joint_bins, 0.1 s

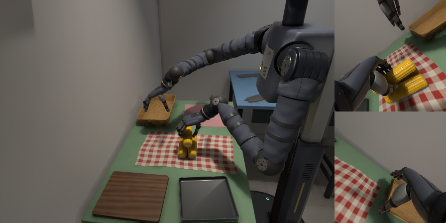R joints 64 30 -77 94 34 -74 67, 604 -91 155, 0 0 -100, 100 0 0, 96, tips 15 -12 123, 21 106 124, 4 106 125, -13 107 122, -28 104 102. L joints 9 14 -51 119 -22 -85 52, 432 32 93, 18 0 -98, -98 -2 -18, 40, tips 15 -20 124, 21 -75 125, 4 -75 125, -13 -74 121, -28 -72 109. Torso joints 801. Camera 366 936 711, 15 -87 -48, -99 -15 -5

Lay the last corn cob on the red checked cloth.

128 128 128 128 128 128 128 255 128 128 128 128 128 128 128 128 128 128 128 128 128 128 128 127 130 128 126 129 133 128 67 128 128 128 128 128 128 128 128 128 128 128 128 128 128 128 128
